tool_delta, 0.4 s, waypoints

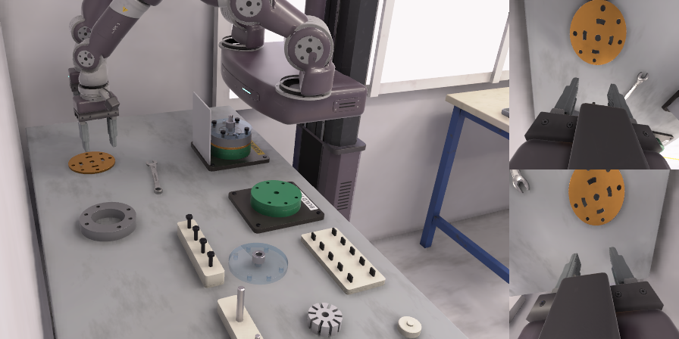R -411 570 1341, 1 100 1, -92 1 -39, 56. L -352 584 1184, 1 100 0, 86 -1 51, 56. Base. Camera 1527, 3 47 88, 100 -6 0

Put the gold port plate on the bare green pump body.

R510531550499500484500 L505491535501500500500 B500500500
